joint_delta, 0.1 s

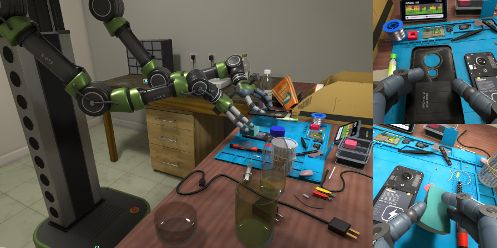R joints -33 31 70 16 -53 84, 727 149 70, 79 -4 -61, 16 -95 27, 21, tips 0 -19 146, 12 17 146, -12 21 147. L joints 21 27 78 54 -88 42, 751 328 80, 77 -9 -63, -21 -97 -12, 45, tips 0 32 145, 12 -23 145, -12 -38 147. Torso joints 504. Camera 933 -690 420, -44 82 -37, 89 46 -4

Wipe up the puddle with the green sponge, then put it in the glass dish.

R501502495505504495496t500502500i500500500m500496499 L500500500500500500485t500495499i500500500m500510499
